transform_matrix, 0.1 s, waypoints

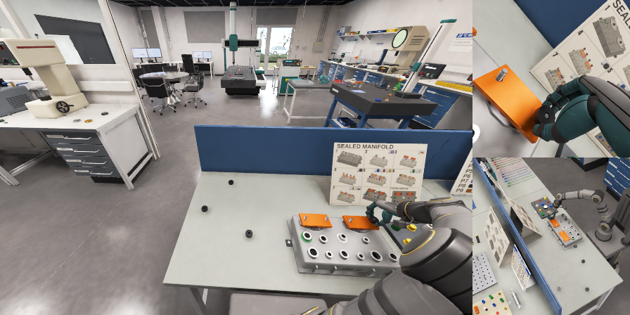R 394 -336 104, -2 1 -100, 100 7 -1, 22, tips 13 20 105, 20 55 106, 6 54 105. Base. Camera 26 162 638, 81 4 -59, 5 -100 0
matrix: -0.067 0.998 -0.015 0.394 0.998 0.067 0.007 -0.336 0.008 -0.015 -1.000 0.104; gripper: 0.022; thumb: 0.013 0.020 0.105; index: 0.020 0.055 0.106; middle: 0.006 0.054 0.105
base: 0.000 0.000 0.000

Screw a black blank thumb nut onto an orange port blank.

matrix: 0.637 0.771 -0.008 0.394 0.771 -0.637 0.019 -0.336 0.010 -0.018 -1.000 0.102; gripper: 0.008; thumb: 0.014 0.032 0.102; index: 0.019 0.051 0.104; middle: 0.005 0.050 0.104
